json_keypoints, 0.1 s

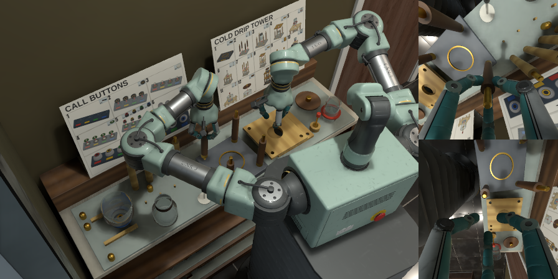R 370 -1 259, 0 0 -100, 92 -38 0, 36, tips 0 -26 146, 23 13 146, -23 13 147. L 460 209 184, 0 0 -100, -9 100 0, 18, tips 0 16 146, 15 -9 146, -15 -8 146. Base. Camera -392 571 1345, 56 -25 -79, -41 -91 0
{"right": {"points": [370.1, -0.4, 379.1, 344.3, 9.9, 259.0, 396.5, -11.7, 259.2], "thumb": [0.0, -26.4, 146.2], "index": [22.7, 13.0, 146.3], "middle": [-22.7, 12.7, 146.5]}, "left": {"points": [459.7, 208.9, 304.1, 458.3, 228.0, 184.2, 461.6, 190.2, 184.1], "thumb": [0.0, 16.4, 145.8], "index": [15.2, -9.0, 146.3], "middle": [-14.6, -8.3, 146.3]}, "base": [0.0, 0.0, 0.000]}

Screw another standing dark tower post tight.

{"right": {"points": [362.7, 24.1, 376.5, 335.8, 16.7, 256.5, 390.3, 31.0, 256.6], "thumb": [0.0, -26.3, 146.2], "index": [22.6, 12.9, 146.3], "middle": [-22.7, 12.8, 146.5]}, "left": {"points": [459.3, 209.1, 304.3, 457.9, 229.3, 184.3, 461.3, 189.3, 184.3], "thumb": [0.0, -9.8, 129.5], "index": [-18.9, 11.0, 117.3], "middle": [19.4, 11.7, 117.3]}, "base": [-0.1, -0.1, 0.000]}
